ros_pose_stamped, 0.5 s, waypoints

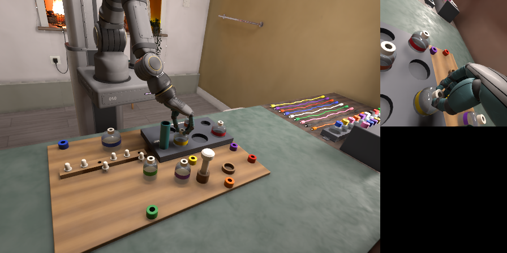R 476 70 821, 1 4 -100, 77 64 3, 11, tips 12 28 104, 18 53 106, 3 51 105. Base. Camera 919 -292 1177, -64 57 -51, 60 79 13
pose: {position: {x: 0.4756, y: 0.0697, z: 0.8215}, orientation: {x: -0.426, y: -0.904, z: -0.020, w: 0.003}}
gripper: {position: 0.0114}
thumb: {thumb_x: 0.0124, thumb_y: 0.0279, thumb_z: 0.1043}
index: {index_x: 0.0180, index_y: 0.0529, index_z: 0.1057}
middle: {middle_x: 0.0030, middle_y: 0.0509, middle_z: 0.1047}
base: {forward: 0.0000, left: 0.0000, turn_left: 0.000}

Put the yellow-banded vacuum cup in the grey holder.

pose: {position: {x: 0.4761, y: 0.0700, z: 0.8212}, orientation: {x: -0.435, y: -0.900, z: -0.020, w: 0.003}}
gripper: {position: 0.0175}
thumb: {thumb_x: 0.0122, thumb_y: 0.0241, thumb_z: 0.1045}
index: {index_x: 0.0182, index_y: 0.0562, index_z: 0.1059}
middle: {middle_x: 0.0030, middle_y: 0.0549, middle_z: 0.1049}
base: {forward: 0.0000, left: -0.0002, turn_left: 0.000}
